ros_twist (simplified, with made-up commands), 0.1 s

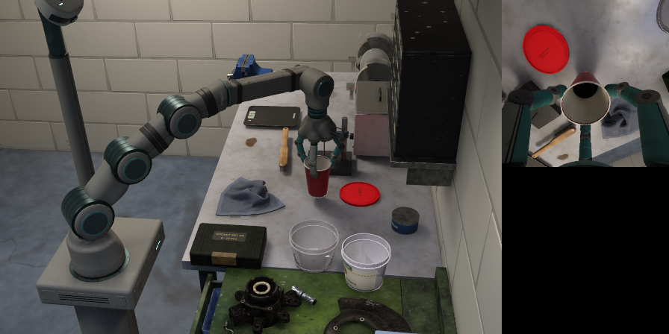R 620 418 143, 1 0 -100, -92 -39 -1, 79, tips 0 -48 178, 43 25 178, -43 25 178. Camera 729 -1284 1236, -16 83 -54, 99 16 -5

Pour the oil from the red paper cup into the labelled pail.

twist: {linear: {x: 0.001, y: -0.074, z: 0.156}, angular: {x: 0.10, y: -0.10, z: -0.15}}
gripper: {position: 0.063}
thumb: {thumb_x: 0.000, thumb_y: 0.000, thumb_z: 0.000}
index: {index_x: 0.000, index_y: 0.000, index_z: 0.000}
middle: {middle_x: 0.000, middle_y: 0.000, middle_z: 0.000}
